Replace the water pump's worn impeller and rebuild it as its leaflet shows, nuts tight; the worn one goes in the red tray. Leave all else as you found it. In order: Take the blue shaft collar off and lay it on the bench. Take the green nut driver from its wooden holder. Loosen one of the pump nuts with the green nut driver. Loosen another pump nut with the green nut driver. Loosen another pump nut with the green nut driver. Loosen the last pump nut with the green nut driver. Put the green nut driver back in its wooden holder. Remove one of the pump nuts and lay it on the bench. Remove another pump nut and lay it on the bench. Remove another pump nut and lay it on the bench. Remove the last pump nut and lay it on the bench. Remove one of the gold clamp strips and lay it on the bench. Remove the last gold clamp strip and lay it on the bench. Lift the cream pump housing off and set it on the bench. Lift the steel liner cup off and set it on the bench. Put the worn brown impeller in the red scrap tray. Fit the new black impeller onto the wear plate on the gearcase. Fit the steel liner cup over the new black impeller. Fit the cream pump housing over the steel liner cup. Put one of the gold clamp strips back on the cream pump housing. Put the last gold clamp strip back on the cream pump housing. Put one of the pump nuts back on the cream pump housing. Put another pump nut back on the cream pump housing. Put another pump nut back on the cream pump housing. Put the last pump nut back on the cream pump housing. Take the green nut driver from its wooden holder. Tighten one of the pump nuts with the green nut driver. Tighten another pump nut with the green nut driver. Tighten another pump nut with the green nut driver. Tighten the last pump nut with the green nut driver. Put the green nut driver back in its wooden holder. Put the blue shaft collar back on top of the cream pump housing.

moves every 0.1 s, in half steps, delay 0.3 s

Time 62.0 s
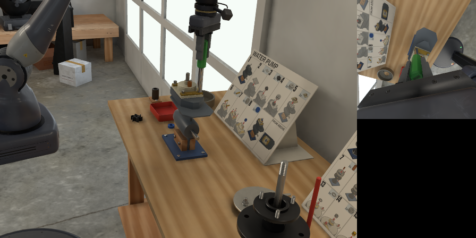C526 R520593551500600500454500411026e436531540

R498498500500386500500
R498498500502386500500
R498498500502386500500
R498498500502388500500
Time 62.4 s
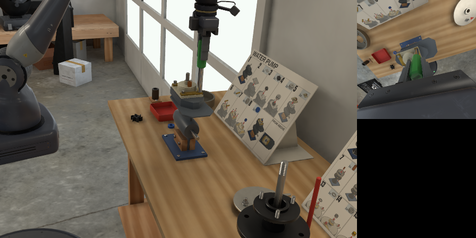C526 R520593551500600500536500407026e436531540

R498498500500386500500
R498498500502386500500
R498498498502388500500
R498496498502388500500
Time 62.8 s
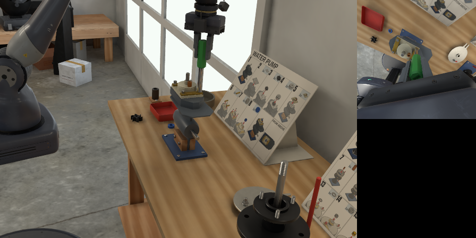C526 R520593552500600500594500465026e436531540

R498496500502388500500
R498498500500388500500
R498498500502388500500
R498498498502386500500
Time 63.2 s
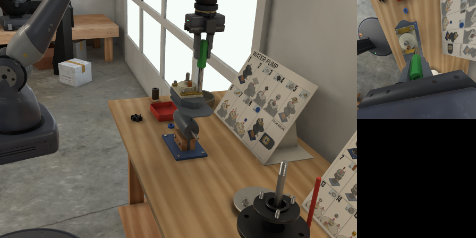C526 R520593551500600500588500547026e436531540

R498496498502394500500
R498490498502436500500
R498484498500492500500
R498486500500550500500
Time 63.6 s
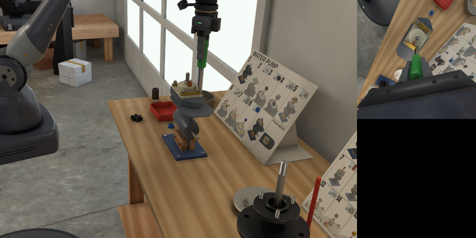C526 R520593551500600500524500597026e436531540

R498492500500594500500
R498496500500614500500
R498498498498616500500
R498498498498616500500
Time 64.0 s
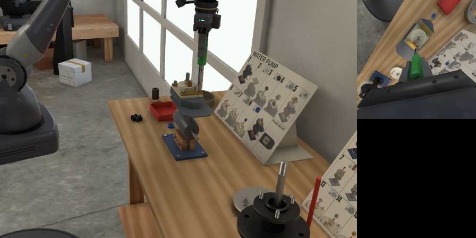C526 R520591552500600500532500595026e436531540

R498498500498618500500
R498498500498618500500
R500498500498616500500
R500498498500618498500
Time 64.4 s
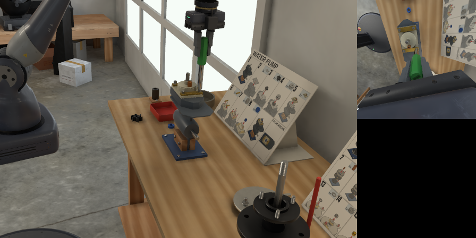C526 R520591552500600500593500536026e436531540

R498498498500618498500
R498498498500618500500
R498498498500618500500
R498498498498616500500
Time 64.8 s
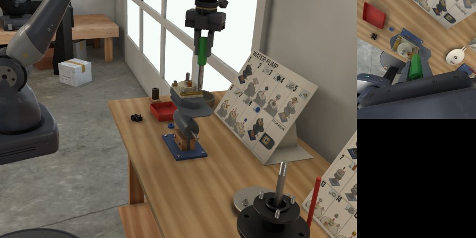C526 R520591552500600500588500452026e436531540

R498496498498618500500
R500498498500618500500
R498498498500618498500
R498498498498620498500
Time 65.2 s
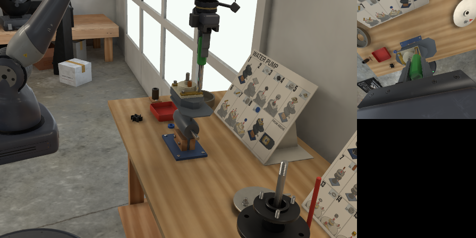C526 R520591551500600500518500402026e436531540

R498498498498616500500
R498498498500618500500
R498498498500618498500
R496496499500618498500
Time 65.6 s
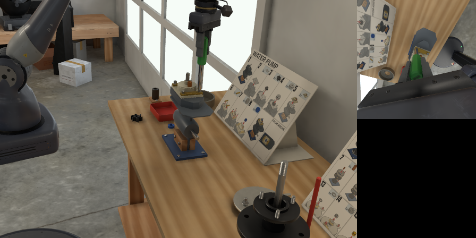C526 R520591551500600500435500424026e436531540

R496498501500618500500
R498498500498618500500
R498498498498610500500
R498498498500570500500
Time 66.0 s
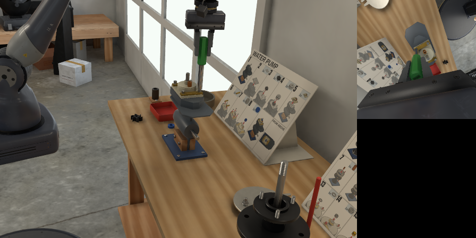C526 R520591551500600500400500500026e436531539

hold
hold
hold
R498500500
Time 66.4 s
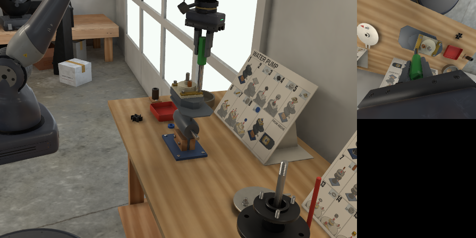C526 R520591551500600500420500560026e436531539

R498504498
R498508498
R498508498500494498500
R498504498500452500500
R498500500500406500500
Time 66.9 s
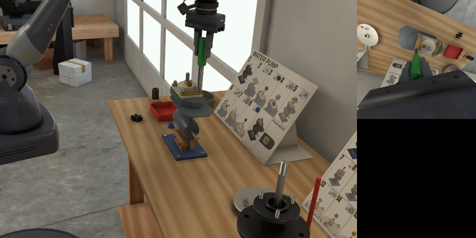C526 R520592551500600500420500560026e436531539

R498500498500386500500
R498500498500384500500
R500498498500380502500
R500498498500382502500
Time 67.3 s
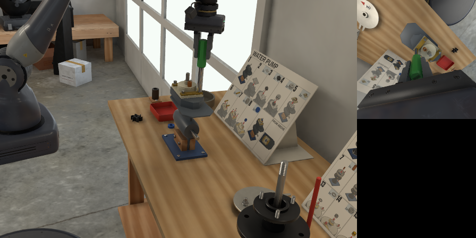C526 R520593551500600500402500519026e436531539

R498498498502382500500
R498498498502380500500
R498498500500382500500
R500498500500380500500
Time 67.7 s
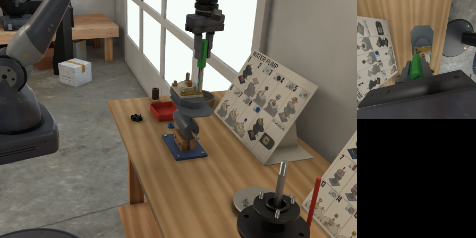C526 R520593551500600500423500436026e437531540

R498498500500380500500
R498498500500384500500
R498498500502382500500
R498498500502380500500
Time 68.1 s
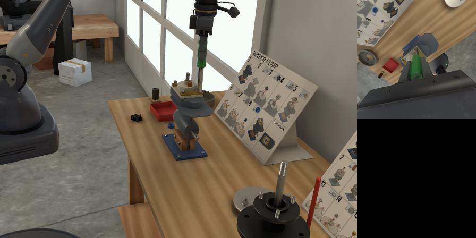C526 R520593551500600500501500400026e436531540

R498498500502382500500
R498498500500380500500
R498498500502382500500
R498498500502380500500
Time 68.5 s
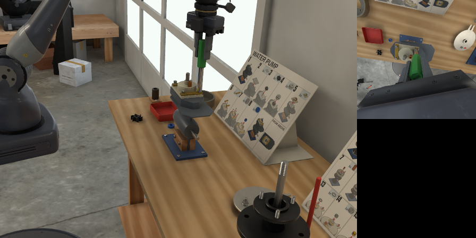C526 R520593551500600500578500438026e436531540

R498498500502382500500
R498498500502380500500
R498498498502382500500
R498498498502382500500
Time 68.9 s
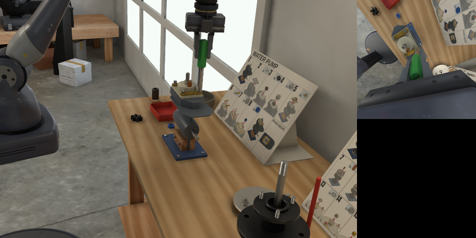C526 R520593552500600500598500521026e436531540

R498498498502382500500
R498496498502390500500
R498490498500432500500
R498484500500488500500
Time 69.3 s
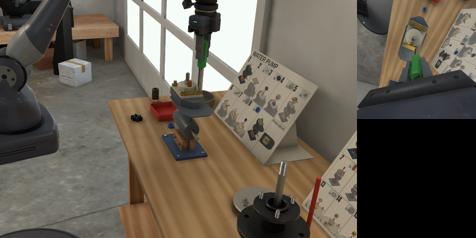C526 R520593551500600500546500589026e436531540

R498486500500550500500
R498494498500594500500
R498496498498614500500
R498498500498618500500
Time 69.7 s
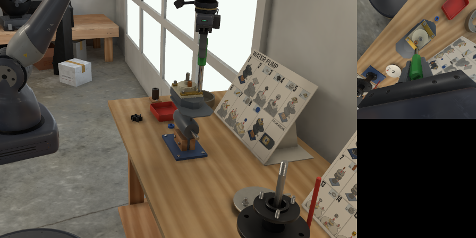C526 R520591552500600500514500599026e436531540

R498498500498618500500
R498498500500616500500
R500498498500618498500
R500498498498618498500
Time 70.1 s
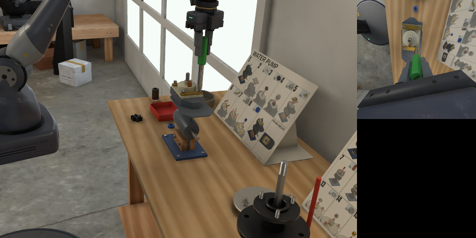C526 R520591552500600500583500555026e436531540

R498498498498616500500
R498498500500618500500
R498498498500616500500
R498496498500618500500
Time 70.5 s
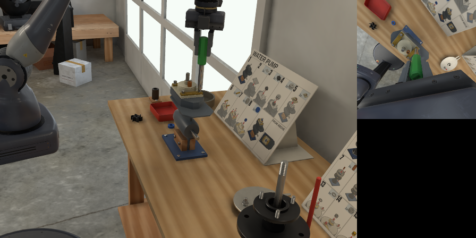C526 R520591552500600500596500471026e436531540

R500498498498620500500
R498498498498616500500
R498498498500616498500
R498496498500620498500
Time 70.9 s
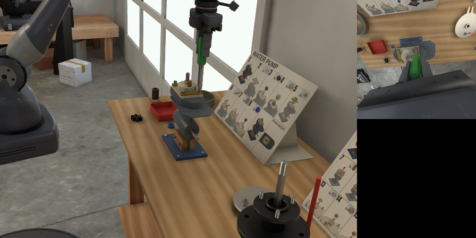C526 R520590552500600500539500408026e436531540

R498498498500620500500
R498498498498618500500
R498498498498618500500
R498498498500620498500
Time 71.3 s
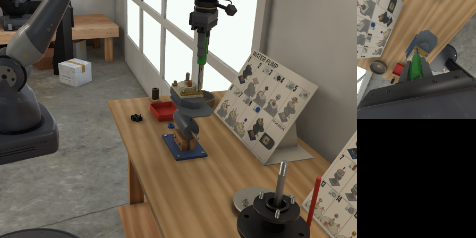C526 R520590551500600500454500411026e436531539

R498498498500618498500
R496496499498616500500
R496498501498616500500
R498498500500610498500
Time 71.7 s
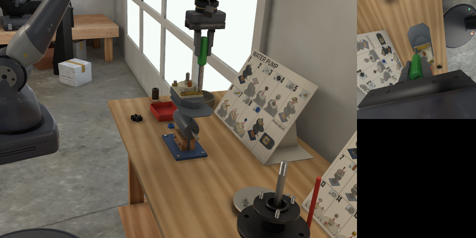C526 R520591551500600500402500480026e436531539

R498498500500570498500
R498498498500526500500
hold
hold
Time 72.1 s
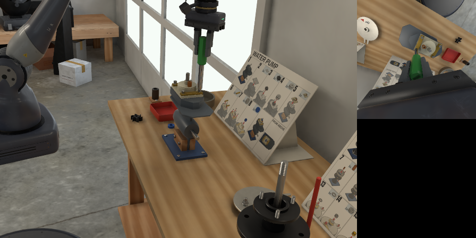C526 R520590551500600500418500557026e436531539

R496500499
R496504499
R498506498
R498508498500492500500
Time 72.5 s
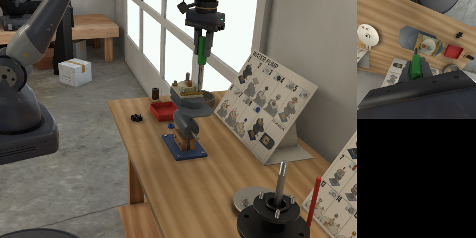C526 R520591551500600500420500561026e436531539

R498506498500452500500
R498502498500408500500
R500498498500384502500
R500498498500382502500
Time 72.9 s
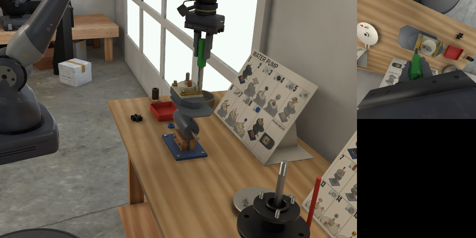C526 R520592551500600500417500555026e436531539

R500498498500380500500
R498498498500380500500
R500498498500382500500
R500498500500382500500
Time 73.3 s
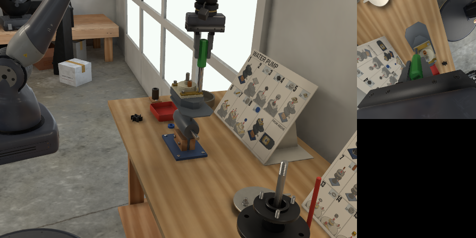C526 R520592551500600500403500475026e436531539

R500498500500382500500
R500498500500380500500
R498498500502380500500
R498498500502382500500
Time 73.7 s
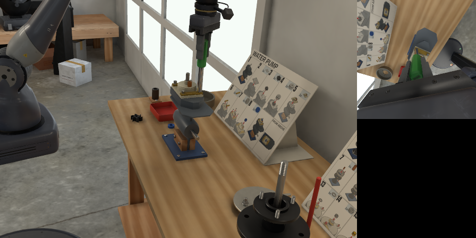C526 R520592551500600500458500409026e436531539

R498498500502380500500
R498498500502380500500
R498498500502382500500
R498498500502382500500
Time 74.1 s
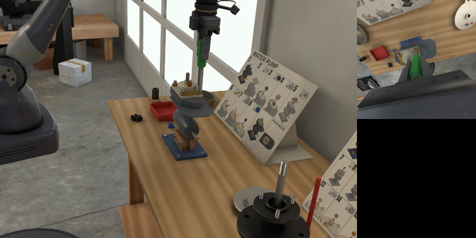C526 R520592551500600500544500410026e437531540

R496498501502382500500
R496498501502380500500
R496498501502382500500
R496498501502380502500
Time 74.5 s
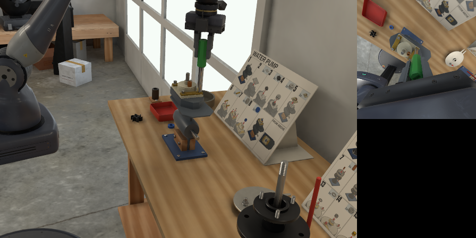C526 R520592552500600500597500477026e437531540

R496498499502380502500
R496498499502380502500
R496498499502382502500
R496496499502390502500
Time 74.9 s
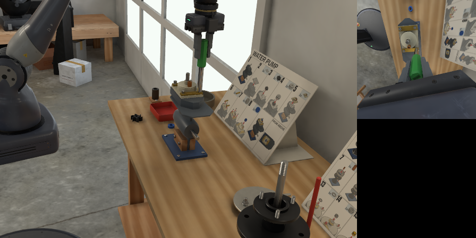C526 R520592552500600500579500561026e436531540

R496490499500434500500
R496484499500490500500
R498486498500550500500
R500492500500594500500
